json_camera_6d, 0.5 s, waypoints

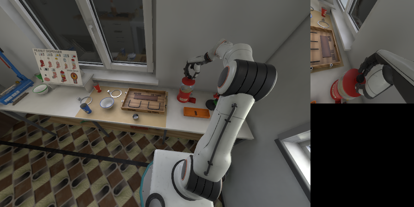R 286 -226 848, 2 62 79, -56 -64 52, 37, tips 21 37 176, 34 96 177, 8 95 178, -14 57 94, -31 56 85. Base. Camera 1589, 0 -62 -79
{"arm": {"position": [0.286, -0.226, 0.848], "rotation": [-0.826, 0.452, -0.336, -0.563, -0.645, 0.517], "gripper": 0.037, "thumb": [0.021, 0.037, 0.176], "index": [0.034, 0.096, 0.177], "middle": [0.008, 0.095, 0.178], "ring": [-0.014, 0.057, 0.094], "little": [-0.031, 0.056, 0.085]}, "base": [0.000, 0.000, 0.000]}

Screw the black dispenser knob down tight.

{"arm": {"position": [0.286, -0.228, 0.849], "rotation": [-0.274, 0.758, -0.592, -0.962, -0.215, 0.171], "gripper": 0.026, "thumb": [0.021, 0.042, 0.176], "index": [0.034, 0.091, 0.177], "middle": [0.008, 0.088, 0.178], "ring": [-0.014, 0.057, 0.094], "little": [-0.030, 0.056, 0.085]}, "base": [0.000, 0.000, 0.000]}
